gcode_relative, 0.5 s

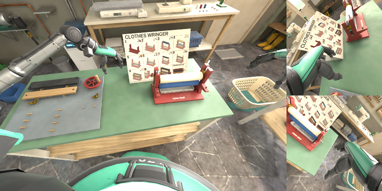R 465 -437 252, 0 1 -100, 93 36 0, 96, tips 15 -12 123, 21 106 124, 4 106 125, -13 107 122, -28 104 102. L 525 214 185, 0 0 -100, -65 76 0, 72, tips 15 -2 125, 24 -89 126, 6 -89 125, -10 -41 66, -21 -39 60. Base. Head 6 50. Camera 112 8 546, 57 7 -82, 11 -99 -1

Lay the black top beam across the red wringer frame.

T2 G91 G1 X-1.1 Y127.3 Z-32.1 A0.0 B-0.3 C21.6 S70.1
T2 M100 (thumb) 0.1 -1.2 0.3
T2 M100 (index) 0.0 -0.2 -0.1
T2 M100 (middle) 0.0 -0.8 0.0
